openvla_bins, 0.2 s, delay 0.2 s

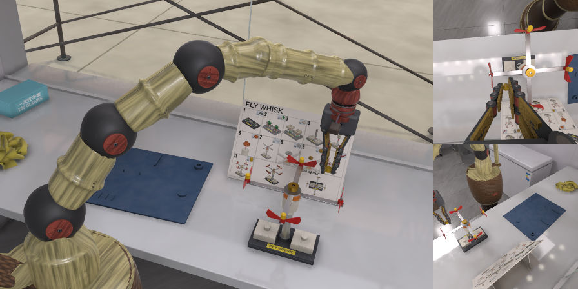R 317 59 1320, -5 83 55, -93 -24 28, 12. Base. Camera 1094, 4 -83 -55

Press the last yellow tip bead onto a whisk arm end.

137 149 136 128 127 127 13 128 128 128
